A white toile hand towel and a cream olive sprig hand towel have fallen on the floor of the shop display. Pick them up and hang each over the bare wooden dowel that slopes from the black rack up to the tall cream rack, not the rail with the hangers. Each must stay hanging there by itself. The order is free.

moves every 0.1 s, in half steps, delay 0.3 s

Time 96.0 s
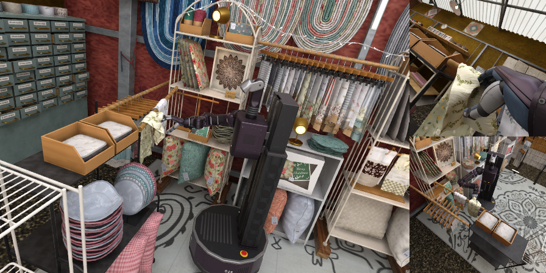C524 R465648592423561478440421492064t512503604i518579604m504581604r489576602l477578591e526657668

R511508495m500498501
Rm500498500
R501500497i499499500
Rm500498500
hold
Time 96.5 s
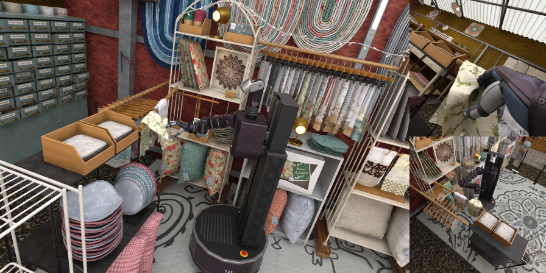C524 R471653589424561478440421491061t512503604i518575606m503577605r489576602l477578591e527662667

hold
hold
Rm501500500
Ri500501500
hold
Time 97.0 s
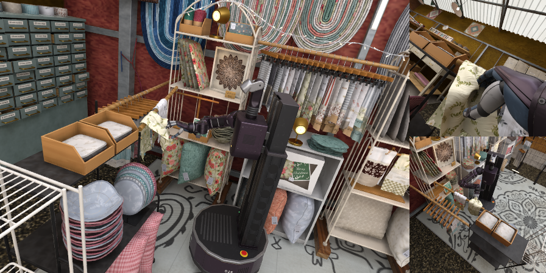C524 R471653589424561478440421491060t512503605i517574605m503575605r489576602l477578591e527662667

hold
Ri500501500
hold
hold
hold
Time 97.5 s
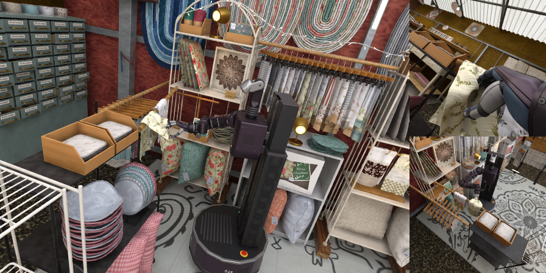C524 R471653589424561478440421491060t512503605i518575606m504576605r489576602l477578591e527662667

hold
hold
hold
Ri500501499
hold
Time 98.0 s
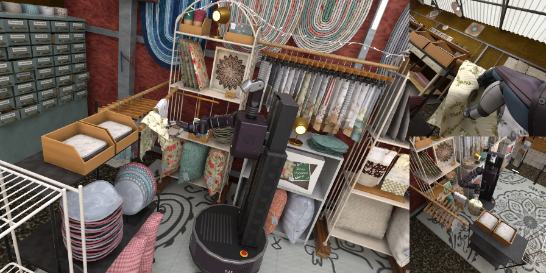C524 R471653589424561478440421491060t512503605i518575606m504576605r489576602l477578591e527662667

hold
Ri500501500m499500500
hold
hold
hold
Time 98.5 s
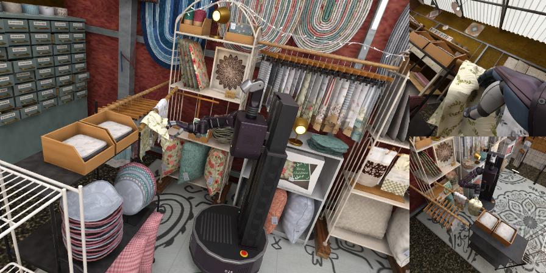C524 R471653589424561478440421491060t512503605i518576605m504576605r489576602l477578591e527662667

Ri500499500
Rm501500500
hold
hold
hold
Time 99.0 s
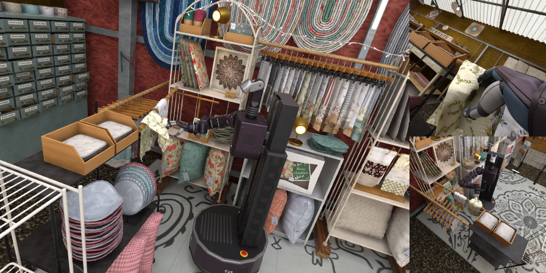C524 R471653589424561478440421491060t512503605i518576605m503576605r489576602l477578591e527662667

Ri500500501
hold
hold
hold
Ri499499500
hold
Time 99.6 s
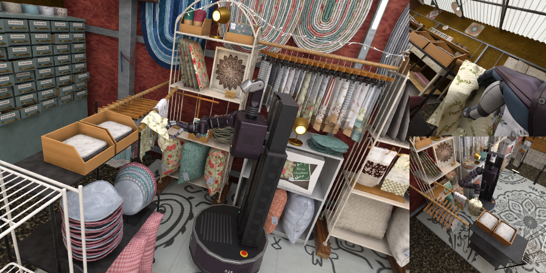C524 R471653589424561478440421491061t512503605i518576606m504576605r489576602l477578591e527662667

hold
hold
Ri500499499m500501500
hold
hold
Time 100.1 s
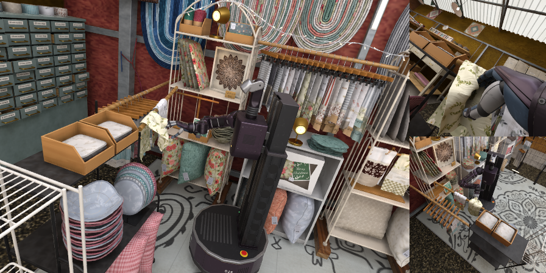C524 R471653589424561478440421491060t512503605i517576606m504575605r489576602l477578591e527662667

hold
hold
hold
hold
Ri500500501
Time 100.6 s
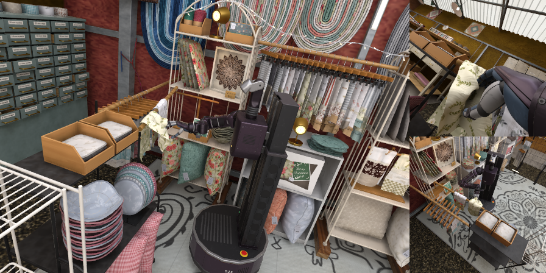C524 R471653589424561478440421491060t512503605i517575605m503576605r489576602l477578591e527662667

hold
hold
hold
hold
hold
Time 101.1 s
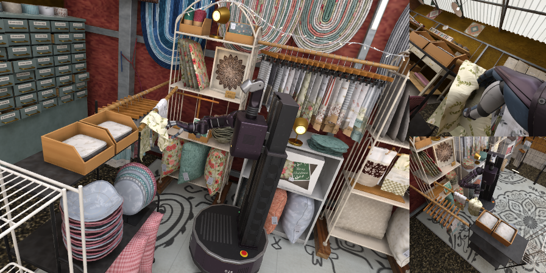C524 R471653589424561478440421491060t512503605i518576606m503576605r489576602l477578591e527662667

R491514508
R481526519
R479528523i500500499
R481524519m499500500
R489514509
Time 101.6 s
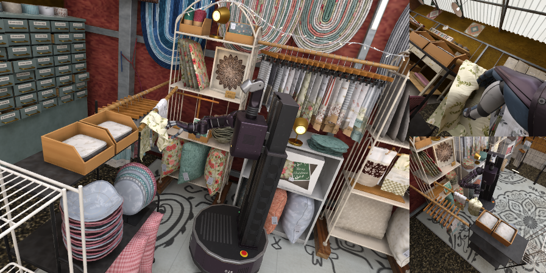C524 R470655590424561478439421491060t512503605i518576606m503576605r489576602l477578591e530662669

hold
Rm501500500
hold
Ri500500501
hold
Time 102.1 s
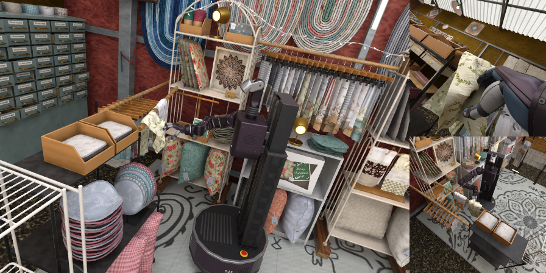C524 R467659594424561478440421491060t512503605i518576605m502576605r489576602l477578591e532663671

Rt500499500i499501500m500498500
Rt500496500i498505500m500486495r500492499l500497501
Rt500491500i497509500m501470482r501473490l502479502
Rt500489499i496511499m502465465r502461471l505459488
Rt501491498i497507498m501477464r502469459l505460468
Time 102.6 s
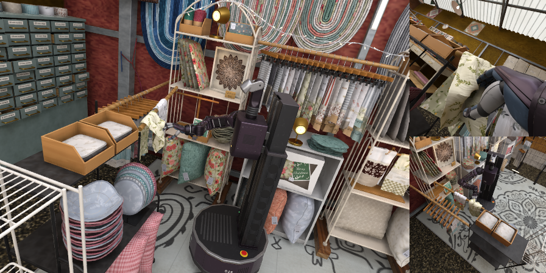C524 R467659594424561478440421491061t512503605i517576605m503575605r489575602l477578591e532663671

Rt500495499m501491477l504479459
Ri499502499l500497474
Rt500499500m500499497
Rr500500498l500501497
Rm500500499r500500497l500500497
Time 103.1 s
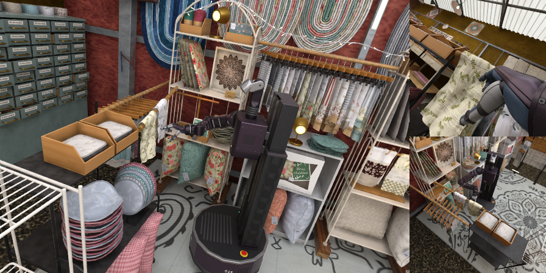C524 R467659594424561478440421491059t513490603i513586605m505537565r491534562l483531562e532663671

hold
hold
hold
hold
hold
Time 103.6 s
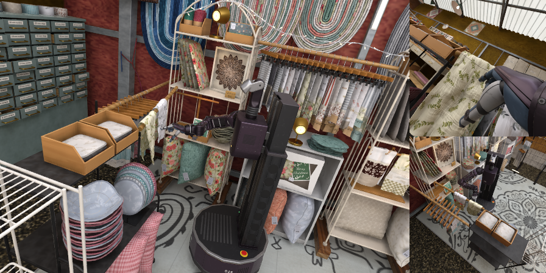C524 R467659594424561478440421491060t513489603i513586605m505537562r492533556l482533550e532663671

hold
hold
hold
hold
hold
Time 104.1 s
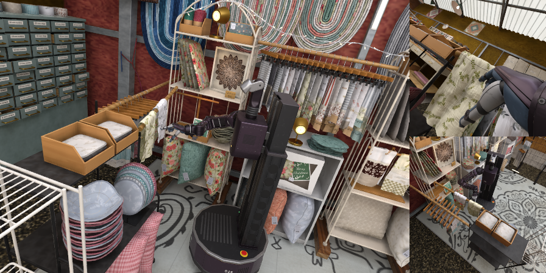C524 R467659594424561478440421491060t513489603i513586605m505537562r492533556l482533550e532663671

hold
hold
hold
hold
hold
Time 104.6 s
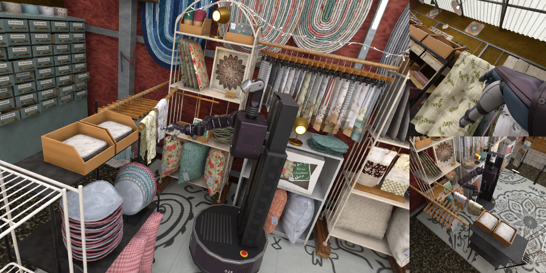C524 R467659594424561478440421491060t513489603i513586605m505537562r492533556l482533550e532663671

hold
hold
hold
hold
hold
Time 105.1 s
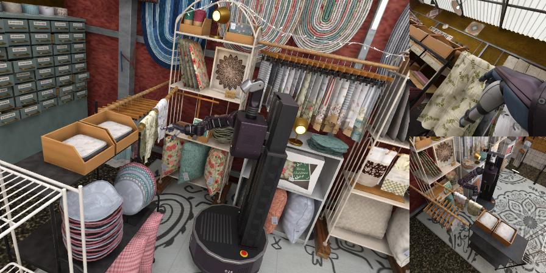C524 R467659594424561478440421491060t513489603i513586605m505537562r492533556l482533550e532663671

hold
hold
hold
hold
hold
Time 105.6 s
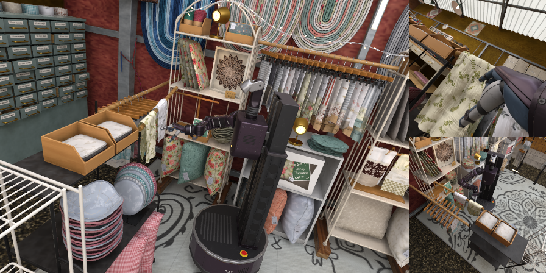C524 R467659594424561478440421491060t513489603i513586605m505537562r492533556l482533550e532663671

hold
hold
hold
hold
hold
